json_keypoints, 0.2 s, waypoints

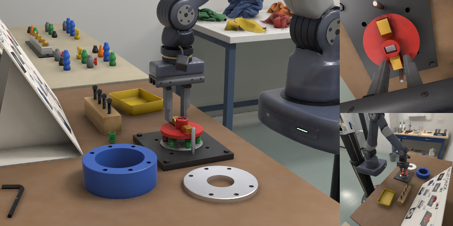R 444 -27 931, 0 0 -100, 99 -13 0, 26. Base. Camera 1043 947 1329, -48 -81 -33, -86 51 0
{"arm": {"points": [444.1, -27.3, 1051.4, 421.4, -24.1, 931.4, 467.2, -30.0, 931.5]}, "base": [0.0, 0.0, 0.000]}

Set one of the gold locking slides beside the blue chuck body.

{"arm": {"points": [443.9, -26.8, 1046.6, 421.3, -23.7, 926.6, 467.0, -29.6, 926.7]}, "base": [0.0, -0.1, 0.000]}
